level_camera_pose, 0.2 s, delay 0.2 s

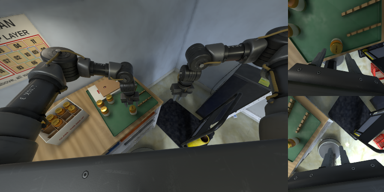R 207 506 336, 0 100 0, 100 0 9, 22. L -88 592 338, 0 100 0, 99 0 12, 62. Base. Head -5 55. Camera 728, 0 82 57, 100 0 0
R552627334500600500600500509022 L478648335500600500599500512062 B500500500 E500500

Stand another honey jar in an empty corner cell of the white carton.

L479648335500600500599500512062
